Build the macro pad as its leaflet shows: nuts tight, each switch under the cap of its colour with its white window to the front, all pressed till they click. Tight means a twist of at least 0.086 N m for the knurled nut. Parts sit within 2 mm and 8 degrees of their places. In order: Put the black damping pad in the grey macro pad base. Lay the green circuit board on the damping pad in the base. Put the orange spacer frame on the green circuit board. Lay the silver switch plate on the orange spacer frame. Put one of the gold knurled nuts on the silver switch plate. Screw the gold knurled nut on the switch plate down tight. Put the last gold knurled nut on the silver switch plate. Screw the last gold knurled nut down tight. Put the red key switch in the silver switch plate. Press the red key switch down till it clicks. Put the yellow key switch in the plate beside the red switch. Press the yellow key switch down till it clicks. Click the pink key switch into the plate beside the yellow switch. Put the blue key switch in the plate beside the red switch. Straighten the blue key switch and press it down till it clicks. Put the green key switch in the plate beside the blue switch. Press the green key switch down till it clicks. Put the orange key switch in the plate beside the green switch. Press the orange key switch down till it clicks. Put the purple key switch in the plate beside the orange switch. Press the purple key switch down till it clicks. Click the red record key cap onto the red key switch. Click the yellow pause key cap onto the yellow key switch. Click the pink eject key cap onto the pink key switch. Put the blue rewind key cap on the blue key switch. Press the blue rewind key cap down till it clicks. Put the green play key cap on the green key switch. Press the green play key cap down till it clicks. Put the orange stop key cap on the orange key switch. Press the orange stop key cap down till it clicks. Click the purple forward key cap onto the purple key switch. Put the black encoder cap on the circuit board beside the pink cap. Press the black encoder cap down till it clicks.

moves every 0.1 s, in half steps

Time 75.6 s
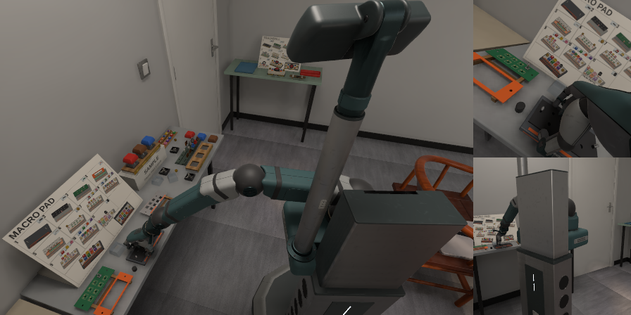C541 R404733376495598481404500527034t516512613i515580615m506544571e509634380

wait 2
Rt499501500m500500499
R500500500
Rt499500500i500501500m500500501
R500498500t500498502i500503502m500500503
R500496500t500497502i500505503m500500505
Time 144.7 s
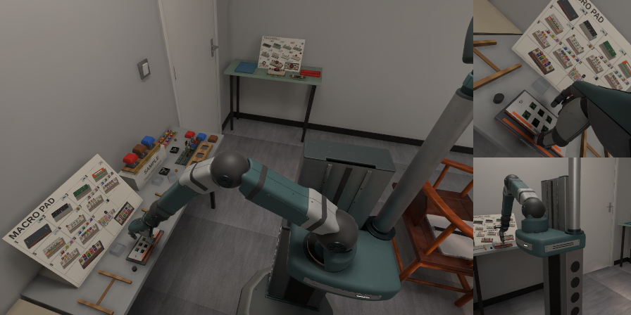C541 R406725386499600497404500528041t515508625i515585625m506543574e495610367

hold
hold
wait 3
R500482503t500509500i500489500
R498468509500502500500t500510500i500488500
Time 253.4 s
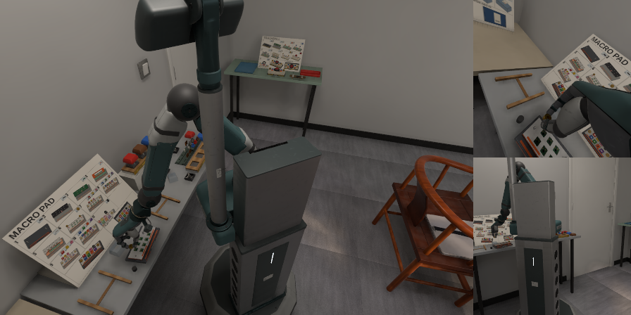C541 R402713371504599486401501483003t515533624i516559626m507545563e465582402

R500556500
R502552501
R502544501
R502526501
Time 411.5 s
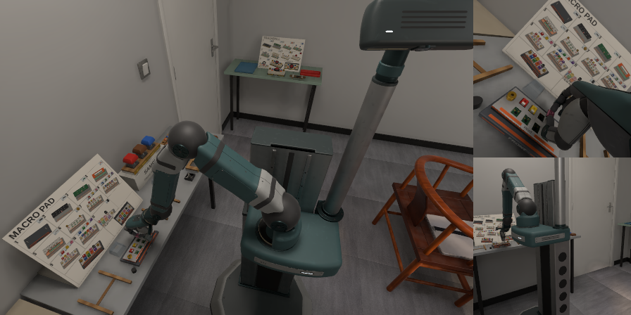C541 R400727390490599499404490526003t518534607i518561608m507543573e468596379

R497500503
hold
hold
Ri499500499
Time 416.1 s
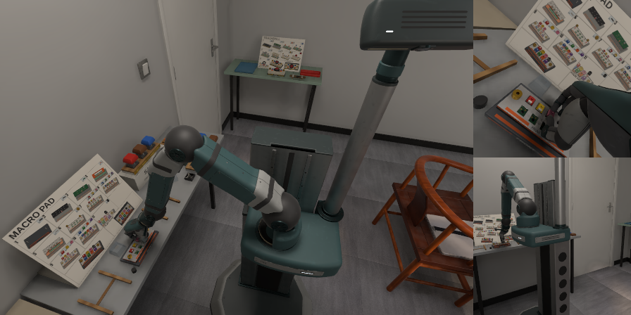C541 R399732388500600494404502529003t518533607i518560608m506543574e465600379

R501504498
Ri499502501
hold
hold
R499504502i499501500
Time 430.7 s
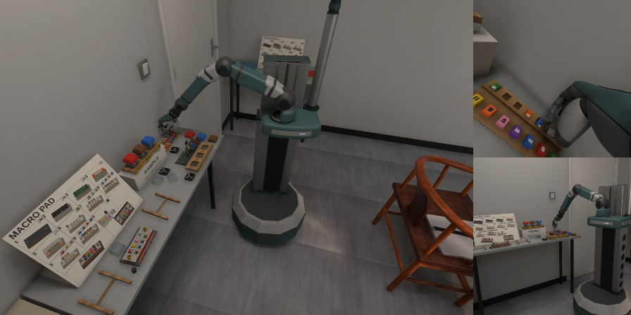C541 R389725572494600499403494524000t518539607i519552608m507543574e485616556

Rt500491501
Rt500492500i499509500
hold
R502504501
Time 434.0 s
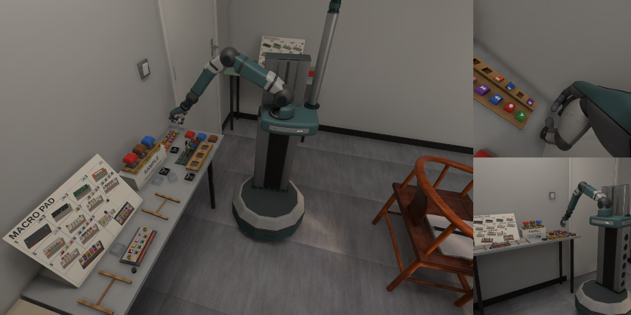C541 R402725595494600501405494532007t517531607i518562608m507544575e490609570

R501500493500500500500
hold
hold
hold
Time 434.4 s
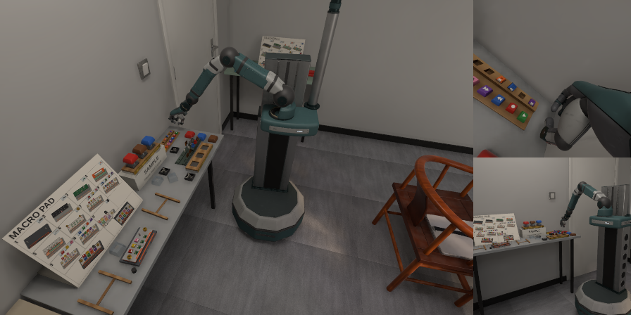C541 R402725594494600501405494532007t517531607i518562608m507544575e490609570

hold
hold
R492500485500498500500
R481500466499496502500
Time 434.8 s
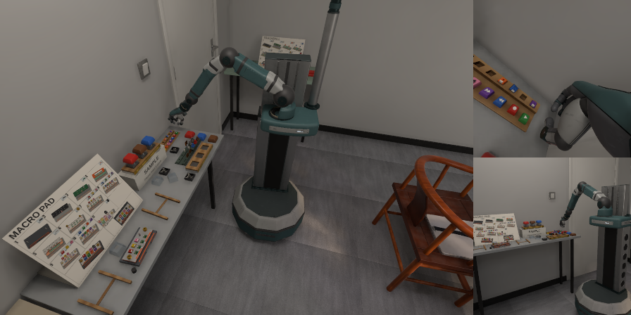C541 R401725592494600500405494531007t517531607i518562608m507544575e490609570

R470500446499492502500
R463502435499490504500
R461508434499490504500
R463516438497492503500
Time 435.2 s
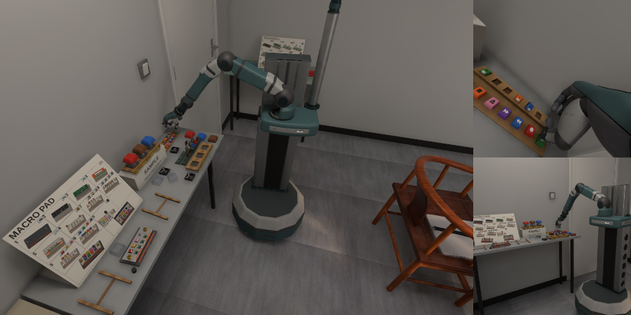C541 R394725581492600499404492525007t517531607i518562608m507544575e487612564

R477526459499494502500
R488530480
R498522493
hold
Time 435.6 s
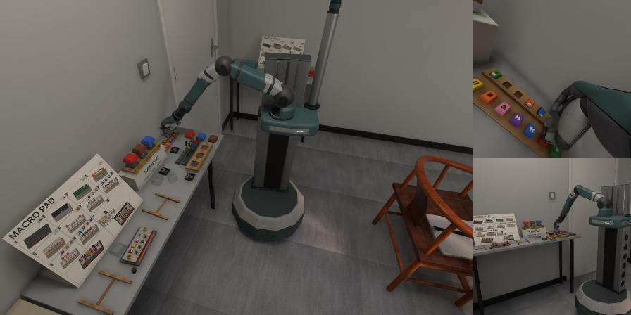C541 R391731576491600498403492523007t517531607i518562608m507544575e484617562

hold
hold
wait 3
R489508488499500502500
R481516479496500502500
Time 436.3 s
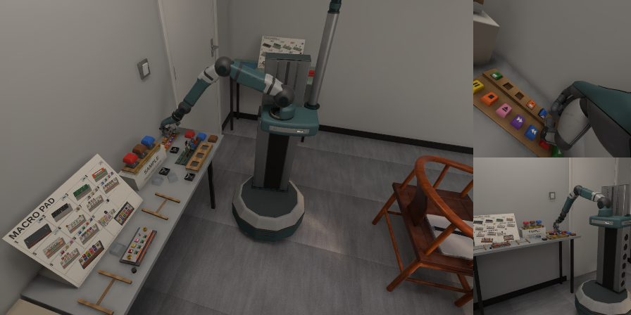C541 R390732574490600498403491523007t517531607i518562608m507544575e484618562

R484522482
R494522495
R500514500
hold
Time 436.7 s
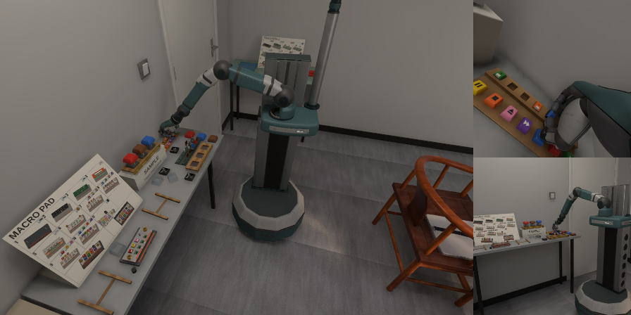C541 R388735573490599497403491523007t517531607i518562608m507544575e482622561

hold
hold
hold
Rt500505500i500495500
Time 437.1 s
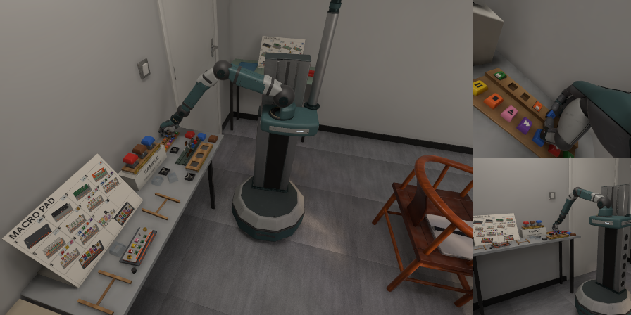C541 R388735573490599497403491523007t517531607i518562608m507544575e482622561

hold
Ri500495500
Rt500500499i500498499m500500499
Rt501504497i501495497m500500497
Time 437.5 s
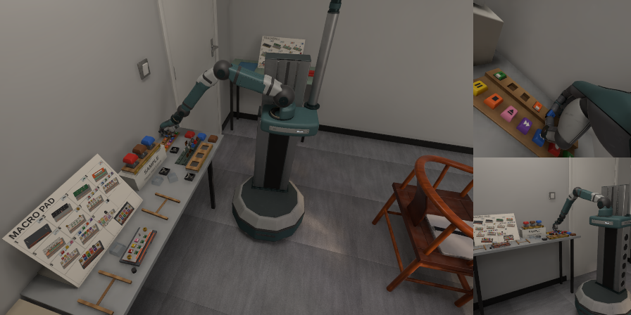C541 R388735573490599497403491523004t517533607i518560609m507544574e482622561

Rt501507496i502492495
R500496500t501508496m500500497
R500486500t501509496i502491495m500500497
R500474500m500500497
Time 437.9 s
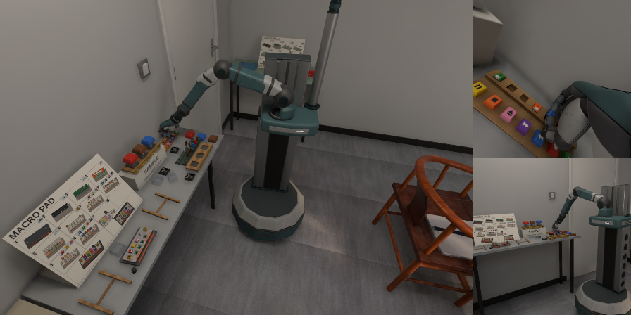C541 R388734573490599497403491523003t518534606i519559608m507544571e482621561

R500462500m500500497
R500458500m500500497
R500462500
R500472500m500500497
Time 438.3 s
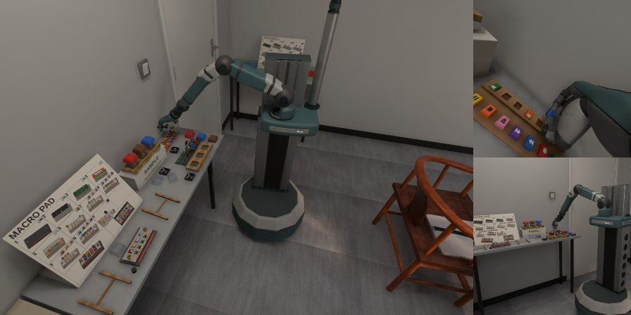C541 R388726573490599497403491523003t518534606i519559608m507544567e484615561

hold
Rm500500497
hold
hold
Rm500501499
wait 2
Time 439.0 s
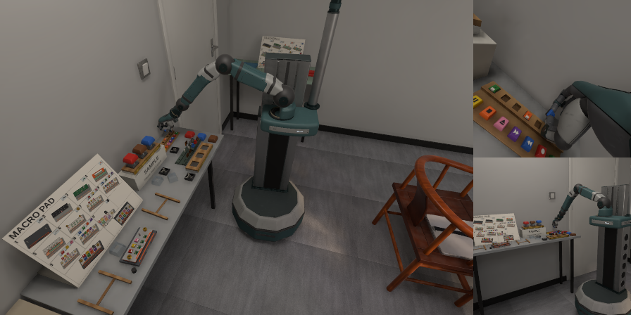C541 R388725573490599497403491523003t518534606i519559608m507545563e485614561

R521496497
R542490493
R565484491
R580484489
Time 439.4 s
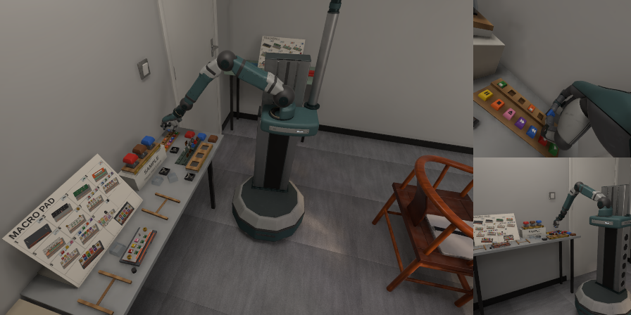C541 R394724572490599497403491523003t518534606i519559608m507545563e488608560

R590484486
R592482486
R591482488
R586484488
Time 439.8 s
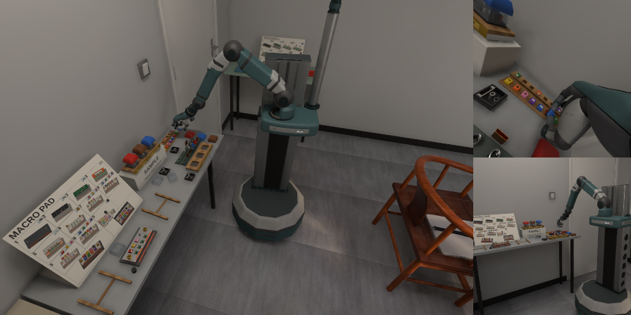C541 R414720569490599497403490523003t518534606i519559608m507545563e496596559

R567488491
R548492493498500499500
R524496496
R508498499
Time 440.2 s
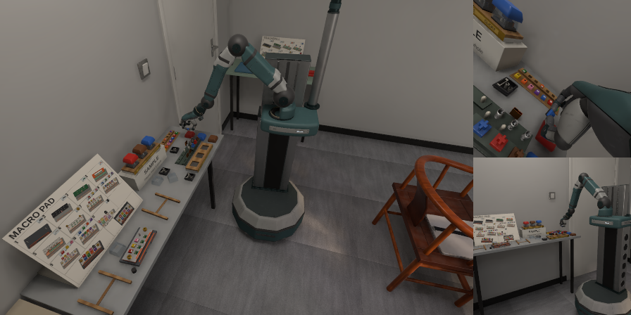C541 R425718567490599497403491523003t518534606i519559608m507545563e501591558

hold
hold
hold
R500500500500500500500 B501500500
B506500500
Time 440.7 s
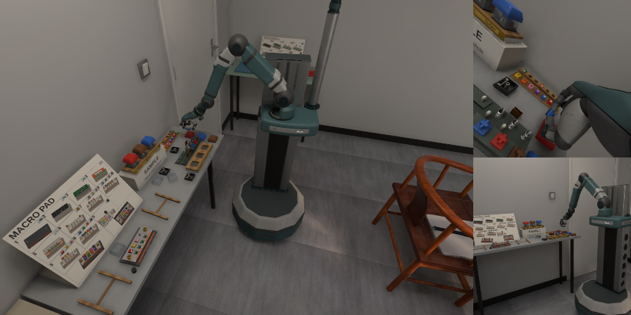C541 R425718567490599497403491524003t518534606i519559608m507545563e501591558

B512500500
B520500501
B526500502
B532500503
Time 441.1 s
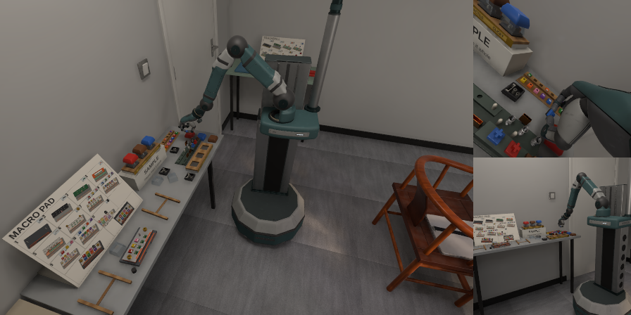C541 R424718559490599497403491524003t518534606i519559608m507545563e500591551

B538500504
B545500503
B550501502
B555501502
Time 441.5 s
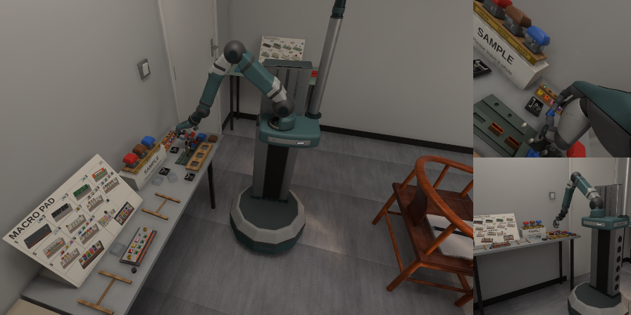C541 R421718539490599497403491523003t518534606i519559608m507545563e497591534

B560501501
B564500499
B567500499
B570500500
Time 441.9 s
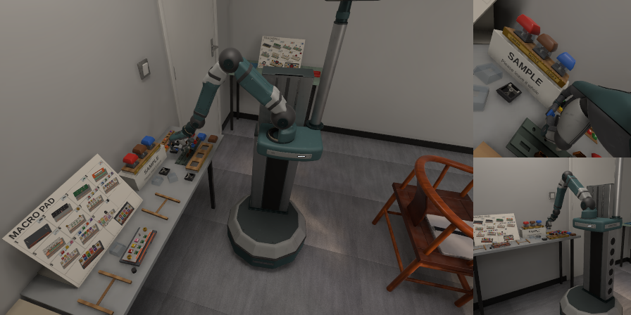C541 R417718517490599497403491524003t518534606i519559608m507545563e493591508

B573500501
B575500500
B577500500
B577500500
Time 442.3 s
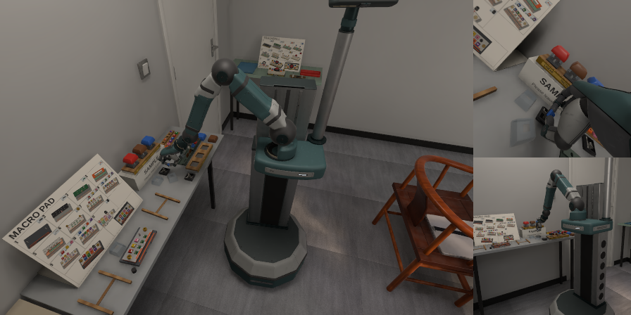C541 R412718486490599497403491523003t518534606i519559608m507545563e488591477

B577500500
B577500500
B576500500
B574500500
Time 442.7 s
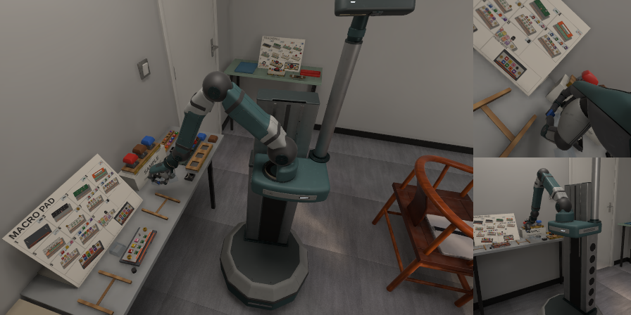C541 R407718451490599497403491523003t518534606i519559608m507545563e483591446

B571500500
B568500500
B565500500
B561500500
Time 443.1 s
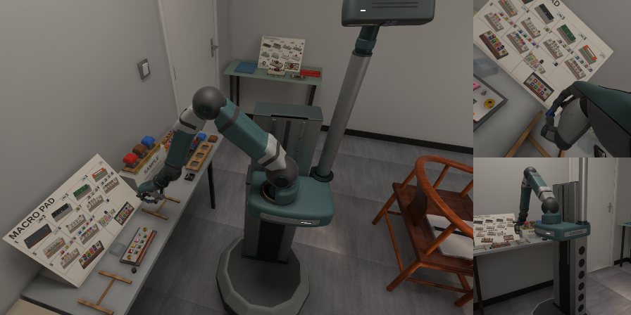C541 R402718423490599497403491523003t518534606i519559608m507545563e479591418

B557500500
Rt500508497i501490494 B552500500
B546500500
B540500500
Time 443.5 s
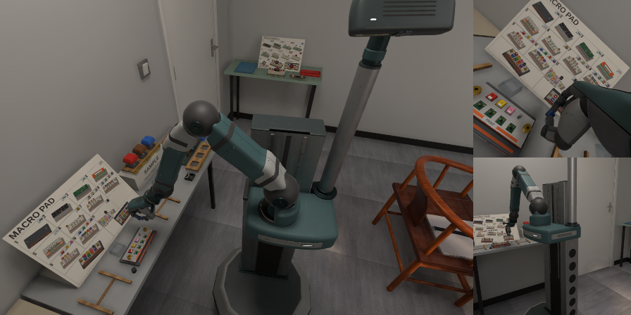C541 R400718405490599497403491523003t518534607i518559608m507545563e475591396

B534500500
B528500500
B522500500
B515500500
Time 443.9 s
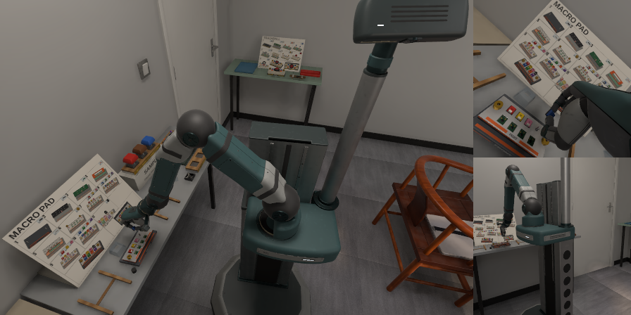C541 R397718392490599497403491523003t518534607i518559608m507545563e473591384

B508500500
hold
hold
hold
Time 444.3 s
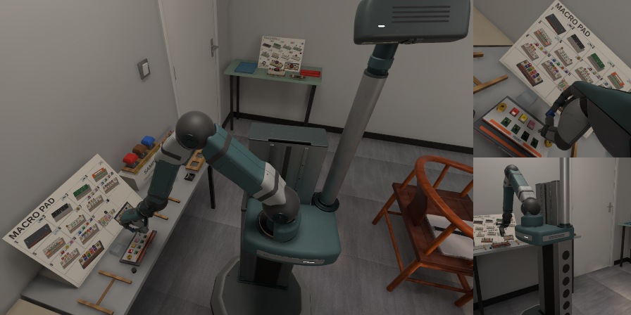C541 R397718391490599497403491523003t518534607i518559608m507545563e473591382

hold
R503506487504494501500 B500500500
R506512474509486502500
R511520459513478503500
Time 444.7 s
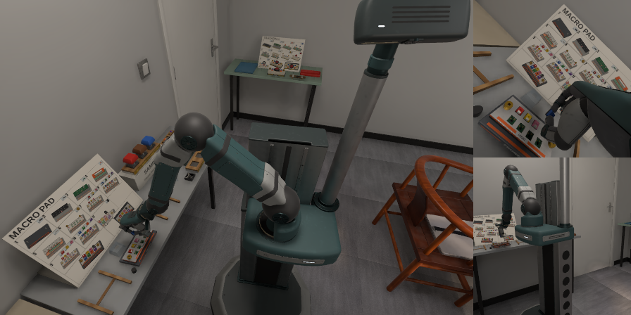C541 R398719387489599500402489516003t518534607i518559608m507545563e472591381

R511524449517472504500
R514528446519470505500
R511530446517470504500
R509536461512480502500
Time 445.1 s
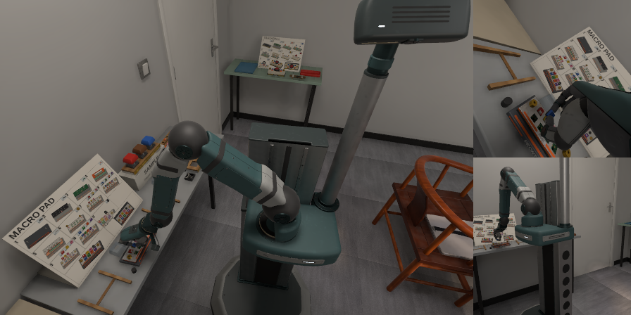C541 R400725378485598510401486494003t518533607i518559608m507545563e469594376

R505540478506490502500
R502528488
hold
R501500498500500500500
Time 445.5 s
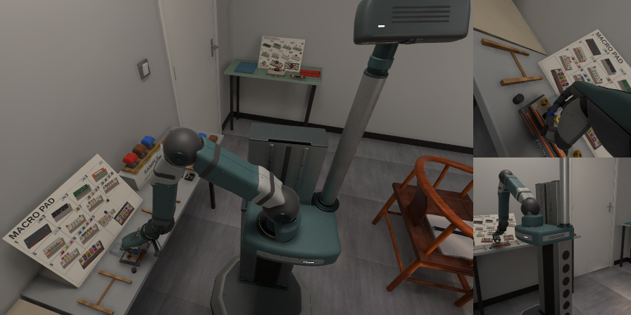C541 R401730376484598511402485491003t518533607i518559608m507545563e466599375

hold
hold
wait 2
R500506497
R500512497
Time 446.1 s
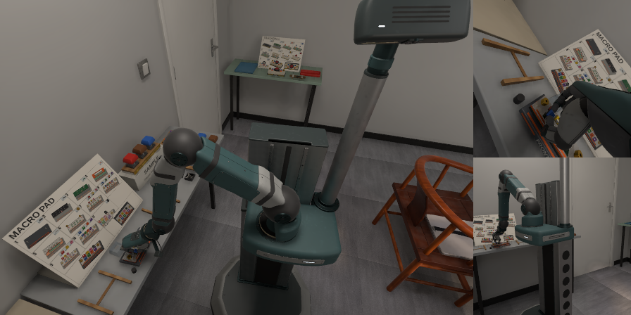C541 R401730376484598511402485491003t518533607i518559608m507545563e465599375

R500512497
R498506499
hold
R500502500
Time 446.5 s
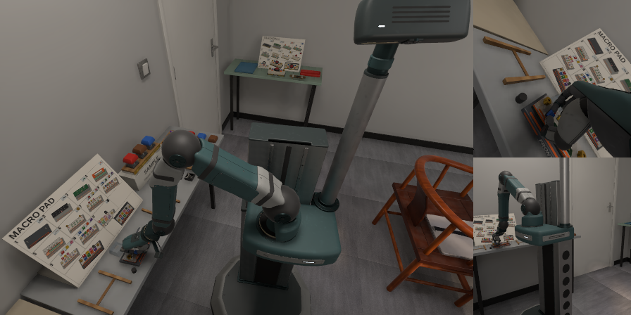C541 R401732375484598511402485491003t518533607i518559608m507545563e464600375

hold
hold
hold
Rt500504498i501495497
Rt500499500i500499500
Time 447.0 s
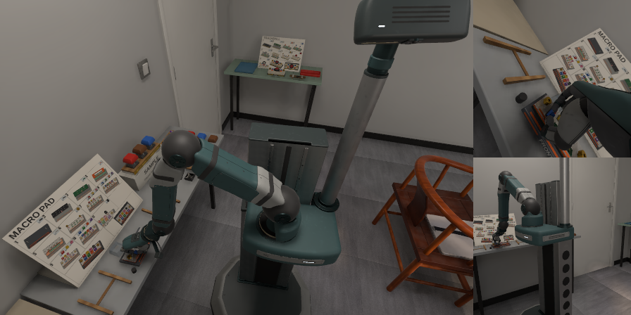C541 R401732375484598511402485491003t518533607i518559608m507545563e464600375

Rt500498500i500502500
hold
R503494500501500498500
R504486501501500496500
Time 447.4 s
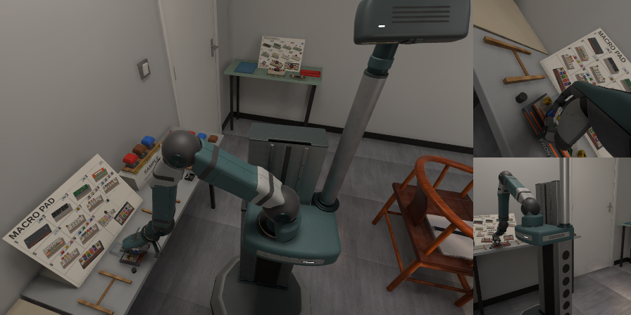C541 R401732375484598511402485491006t518532607i518561608m507545563e465600375

R509482502501500493500
R513488503501500490500t500501500i500501500m500499504
R513498503500500487500m500500506
R509504502501500490500m500500506
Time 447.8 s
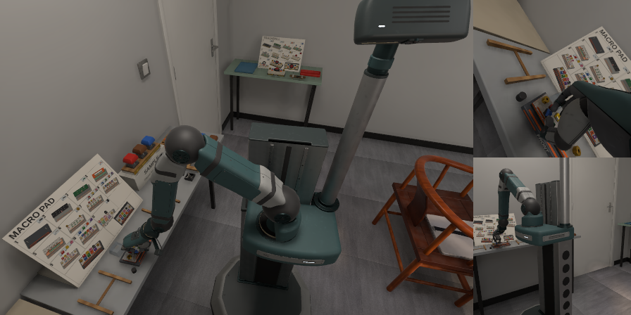C541 R403729376491599511401492491006t518532607i518562608m507544566e467597375

R506510502501500493500m500500505
R506514502i500499500
R504514501
Ri500498501
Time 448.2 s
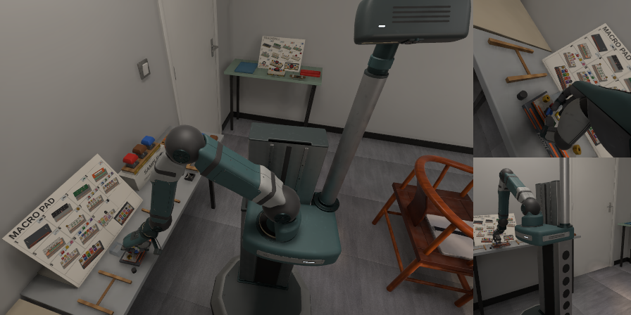C541 R403730376493599511401494491006t518532607i518564607m507544571e467597375

R507512501i500497502
hold
Ri500496502
Ri500495501
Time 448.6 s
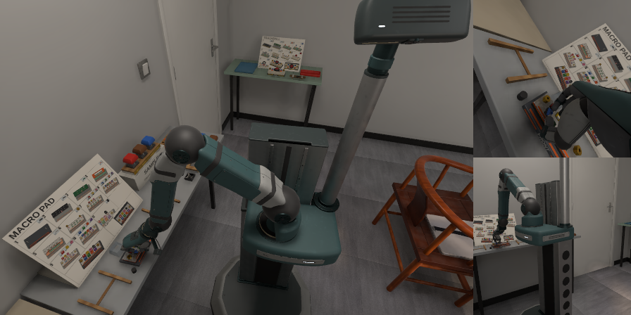C541 R403730376493599511401494491007t518532607i518565608m507544571e467597375

hold
R506504502t499501499i500497499m499500503
R503492500t500503498i501496498m500500501
R500486500498502499500m500500499
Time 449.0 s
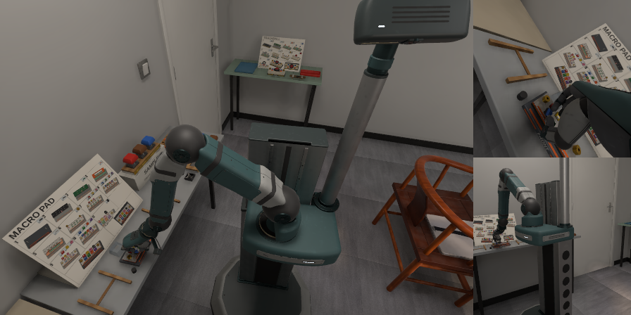C541 R404729376494599511401495491005t518533606i518562607m506544573e468596375

R494486501496506502500m500500497
R495492503493508502500t500502500i500498500m500500497
R495496503493510502500t500497501i500502501m500500503
R496498505493510502500t500500501i500498500m500500503
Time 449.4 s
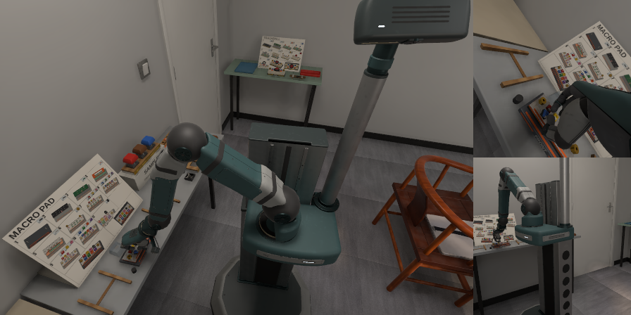C541 R403727376493599507400493496001t518536605i518560607m506544570e469595375

R497498503493510502500t500498501i500500501m500500502
R497498503493510502500m500500502
R496498502492510504500
R496500502492510504500
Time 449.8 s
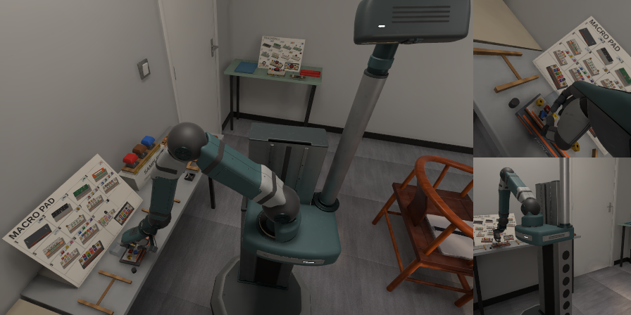C541 R402727376492600503400492503003t518534606i518560607m507544573e468595376

R497500503493510502500
R497500503493510502500
R497500503493510502500
R497500503493510502500
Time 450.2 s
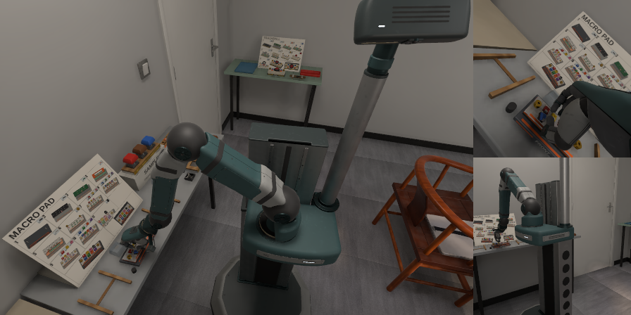C541 R401727377490599498401491511003t518534606i518560607m507544574e468596376

R497498503493510502500
R497498503493510502500
R497500503493510502500
R497500503495508503500
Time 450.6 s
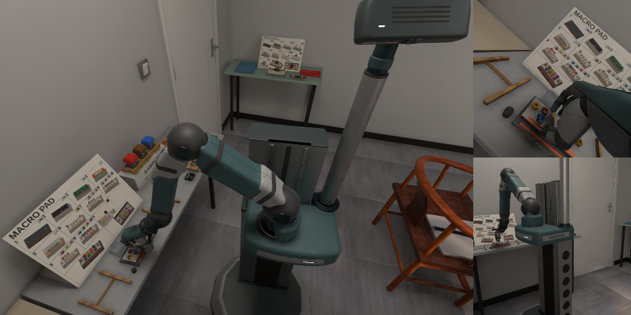C541 R400727377488599493402490519003t518534606i518560607m507544574e468596377

R499500502
hold
hold
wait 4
R502506491500498500500
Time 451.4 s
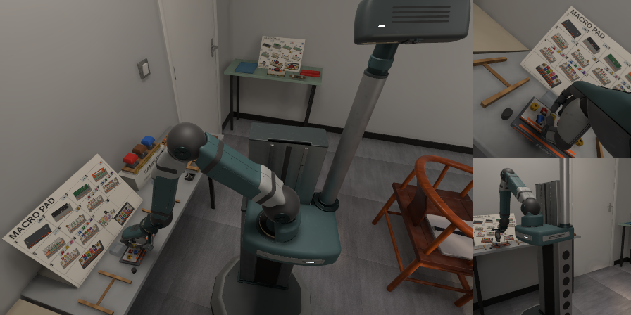C541 R400727377487599492403489520003t518534606i518560607m507544574e468596377

R503512484500496500500
R502516486
R499514494
hold
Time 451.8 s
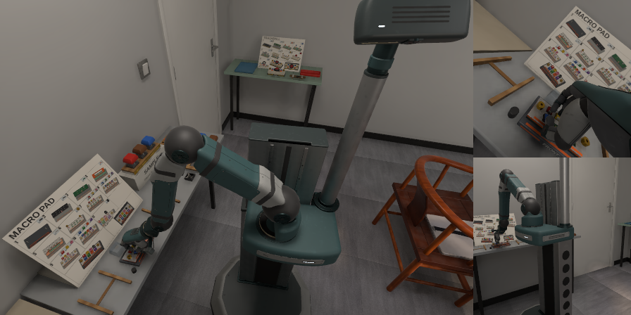C541 R401729375487599492402489519003t518534606i518560607m507544574e466598376

R500504500
hold
R500500500
hold
hold
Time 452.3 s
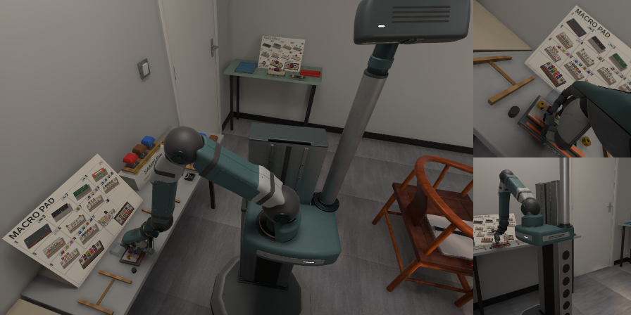C541 R401730375487599492402489519003t518534606i518560607m507544574e466598376

hold
Rt500504500i500495500
hold
hold
Rt500502500i501495500
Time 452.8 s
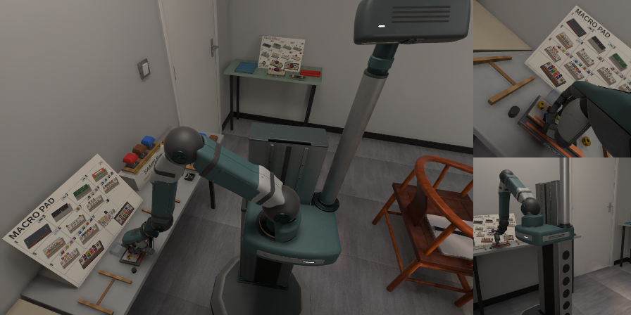C541 R401730375487599492402489519000t518537606i519556608m507544574e466598376

hold
Rt500502500i501496500
Rt500498500i499500500
Rt500501499i500498499m500500499
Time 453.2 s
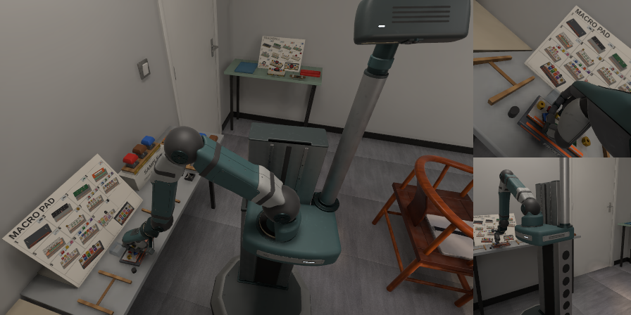C541 R401730375487599492402489519000t518538607i519553608m507544574e466598376

Rt500502498i500498498m500500497
Ri501497499
Rm500500497
R499502502m500500497
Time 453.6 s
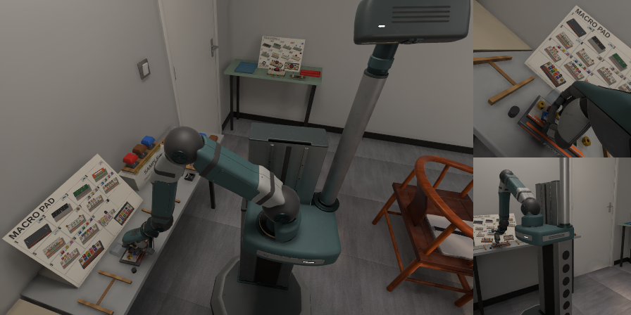C541 R401730375487599492402489519000t518538606i520552608m507544571e466598376

R497502503t500502499m500500497
Rm500500497
Rm500500497
R500502500i500498498
